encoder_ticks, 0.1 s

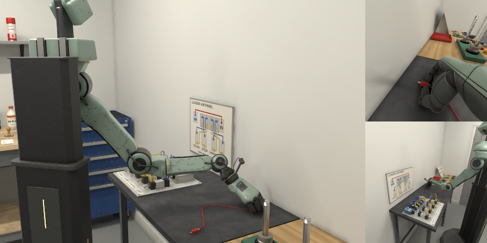R joints 71 32 61 -30 -57 87, 262 -733 -11, 31 -37 -87, -76 -65 0, 7, tips 23 38 128, 24 75 130, 8 52 89, -13 48 80. Torso joints 668. Base. Camera -1187 -767 651, 95 24 -19, 25 -97 0
2854,2409,2744,1704,1399,3041,7,23,38,128,24,75,130,8,52,89,-13,48,80,668,0,0,2048

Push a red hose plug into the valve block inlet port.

2854,2410,2740,1703,1400,3042,3,22,39,129,24,71,131,7,53,90,-13,49,80,668,0,0,2048
